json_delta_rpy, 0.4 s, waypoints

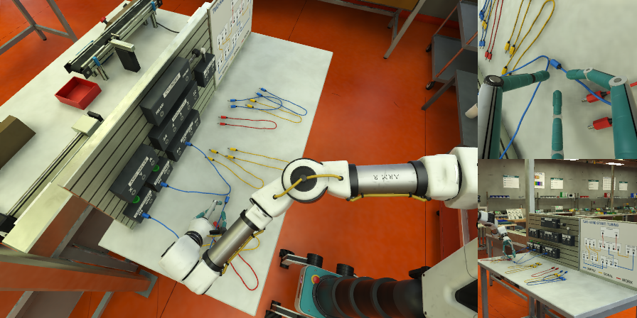R 613 -99 51, -5 -72 -69, 4 69 -72, 31, tips 0 -21 200, 20 12 200, -19 11 199. Base. Camera 471 135 899, 14 -47 -87, -95 -32 2

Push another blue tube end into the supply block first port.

{"arm": {"position": {"x": -10.9, "y": -45.8, "z": -19.2}, "rotation": {"roll": -0.1, "pitch": -0.3, "yaw": 5.9}, "grip": 0.11, "thumb": {"thumb_x": 0.0, "thumb_y": 3.3, "thumb_z": -0.3}, "index": {"index_x": -4.4, "index_y": -2.2, "index_z": -0.5}, "middle": {"middle_x": 3.1, "middle_y": -2.1, "middle_z": -0.2}}, "base": {"forward": 0.0, "left": 0.1, "turn_left": 0.0}}
